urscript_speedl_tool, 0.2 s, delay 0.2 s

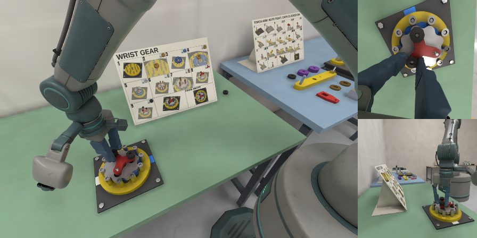R -228 421 281, 0 100 -1, -18 0 -98, 26. Camera 499, -2 69 72, 100 4 0

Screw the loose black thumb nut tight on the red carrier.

speedl(in_tool([-0.026, -0.005, 0.001, 0.03, 0.03, 2.07]), a=5)
rq_move(205)
